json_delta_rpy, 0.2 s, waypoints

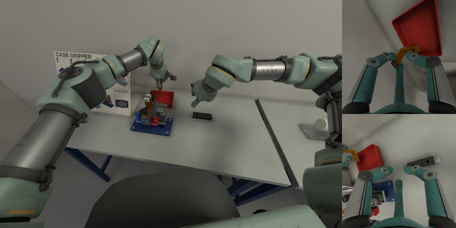R 528 -197 139, 55 2 -84, -78 -36 -52, 31, tips 0 -24 147, 21 11 146, -21 12 146. L 718 -47 129, 48 -9 -87, -85 20 -49, 24, tips 0 26 147, 16 -7 148, -16 -7 148. Base. Camera 107 -14 504, 68 -10 -73, -15 -99 0

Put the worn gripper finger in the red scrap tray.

{"right": {"position": {"x": -0.2, "y": -0.1, "z": -0.1}, "rotation": {"roll": -0.2, "pitch": 0.6, "yaw": 0.0}, "index": {"index_x": 0.3, "index_y": 0.2, "index_z": 0.1}, "middle": {"middle_x": 1.1, "middle_y": 0.6, "middle_z": 0.0}}, "left": {"position": {"x": 0.3, "y": -1.4, "z": -19.1}, "rotation": {"roll": 0.0, "pitch": -0.1, "yaw": -0.3}, "grip": 0.07, "thumb": {"thumb_x": 0.0, "thumb_y": 0.1, "thumb_z": 0.0}, "index": {"index_x": -7.8, "index_y": 1.4, "index_z": -2.9}, "middle": {"middle_x": 7.7, "middle_y": 1.4, "middle_z": -2.7}}, "base": {"forward": 0.0, "left": 0.2, "turn_left": 0.0}}
